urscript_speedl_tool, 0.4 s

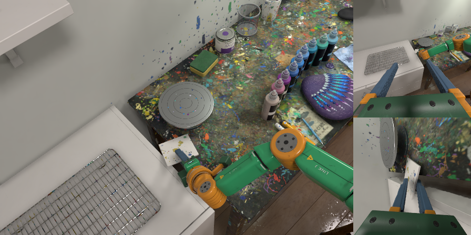R -62 835 395, -36 61 71, 29 79 -53, 22. L 16 539 22, -34 48 81, 91 -3 41, 80. Camera 868, -7 84 54, 100 9 0

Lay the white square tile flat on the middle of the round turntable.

speedl(in_tool([0.001, -0.058, -0.017, -0.01, 0.00, 0.00]), a=5) # right
rq_move(213) # right
speedl(in_tool([0.000, 0.000, 0.000, 0.00, 0.00, 0.00]), a=5) # left
rq_move(0) # left
